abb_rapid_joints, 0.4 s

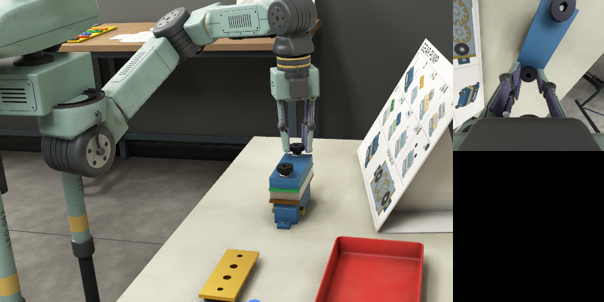R joints -74 117 74 105 59 97 -151, 648 111 983, 0 0 -100, -91 -42 0, 28. Torso joints 574. Base. Camera 920 -1076 1406, -31 89 -34, 95 31 -7
MoveAbsJ [-74.5,117.1,73.7,104.5,59.4,97.3,-150.6], vmax, fine, tool0;
g_MoveTo 27.9;
Set_torso [574.2];
Set_base [0.0,0.0,0.0];

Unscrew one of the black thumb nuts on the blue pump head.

g_MoveTo 42.9;
Set_base [-0.1,0.0,0.0];
